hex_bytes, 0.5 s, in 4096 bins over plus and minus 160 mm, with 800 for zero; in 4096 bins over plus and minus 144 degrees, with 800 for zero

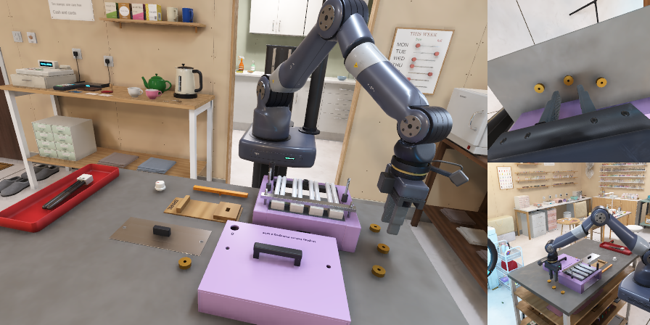R 346 340 506, -1 100 1, -19 1 -98, 34. Base. Camera 1290, 2 39 92, 100 -6 0

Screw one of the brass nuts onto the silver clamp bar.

8228028AF800800800B0E800800800
